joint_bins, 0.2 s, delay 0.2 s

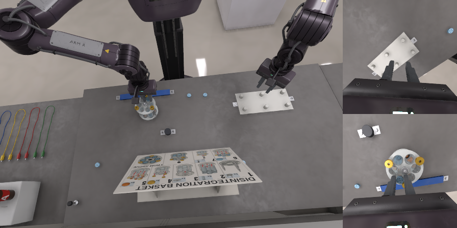R joints 91 44 -115 122 -68 -13 -4, 349 -155 102, 0 0 -100, -17 -99 0, 20. L joints 112 67 -128 111 -71 2 -99, 421 337 157, 0 0 -100, -77 -64 0, 30. Torso joints 816. Base. Camera 746 -42 790, -40 -2 -92, 14 99 -9

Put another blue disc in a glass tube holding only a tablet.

128 128 128 127 128 128 128 80 128 128 128 128 128 128 128 69 128 128 128 128
